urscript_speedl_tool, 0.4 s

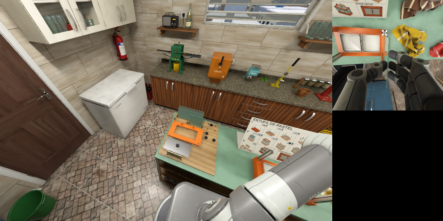R 929 590 146, 11 99 -6, 90 -13 -41, 0, tips 0 -11 175, 30 9 177, 0 9 178, -30 10 178. Base. Camera 934, 0 72 70, 100 0 0

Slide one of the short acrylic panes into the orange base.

speedl(in_tool([0.000, -0.016, 0.128, 0.00, 0.00, 0.00]), a=5)
rq_move(255)
set_thumb([0.000, -0.001, 0.003])
set_index([0.000, -0.003, 0.000])
set_middle([0.000, 0.000, 0.000])
set_ring([0.000, -0.002, -0.001])
set_base([0.000, 0.000, 0.000])
